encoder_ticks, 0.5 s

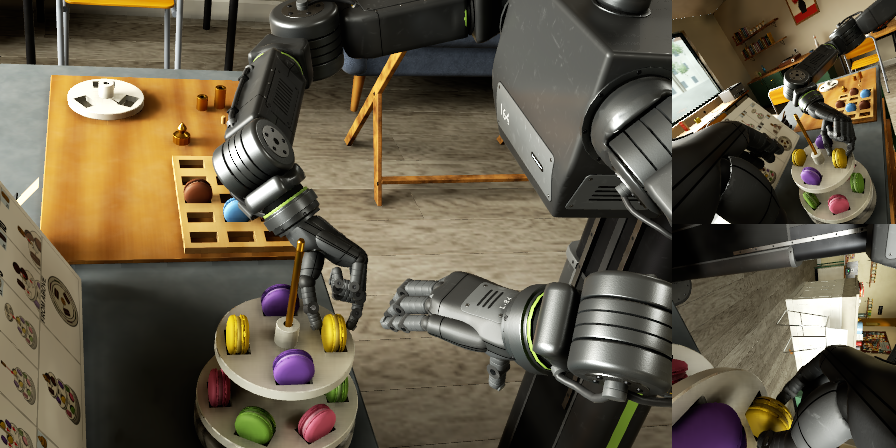R joints 75 4 -89 79 125 -67 -131, 380 179 148, 2 65 -76, -100 1 -2, 16, tips 12 18 105, 13 57 106, 6 37 58, -9 35 52, -18 34 48. L joints -49 69 70 114 128 -80 -34, 336 376 298, -3 -36 -93, -66 71 -25, 81, tips 13 10 103, 18 -89 104, 3 -90 105, -11 -90 102, -24 -88 86. Torso joints 772. Base. Camera 616 906 804, -24 -79 -57, -97 19 14
2904,2094,1037,2945,3472,1287,559,16,12,18,105,13,57,106,6,37,58,-9,35,52,-18,34,48,1490,2832,2839,3348,3506,1138,1663,81,13,10,103,18,-89,104,3,-90,105,-11,-90,102,-24,-88,86,772,0,0,2048

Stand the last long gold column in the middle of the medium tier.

3026,2322,992,3230,3471,1441,902,20,12,17,105,13,63,106,6,37,62,-9,34,54,-18,33,49,1490,2833,2841,3349,3506,1138,1665,81,13,10,103,18,-89,104,3,-90,105,-11,-90,102,-24,-88,86,771,0,0,2048
